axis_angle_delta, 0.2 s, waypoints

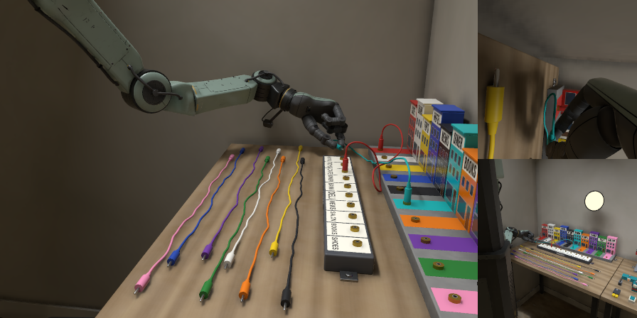R 778 -150 44, -7 -82 -57, 98 -15 10, 0, tips 18 44 148, 22 69 150, 8 52 83, -13 49 73. Base. Camera 12 -1022 330, 46 84 -28, 88 -48 -1

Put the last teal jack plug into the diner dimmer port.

position: -1.6 -1.6 3.6; rotation: 0.72 -0.52 -0.46 11.0; thumb: 0.2 1.0 -0.2; index: 0.2 -1.1 -0.4; middle: 0.0 0.0 -0.4; ring: 0.0 0.1 -0.3
base: 0.0 0.0 0.0
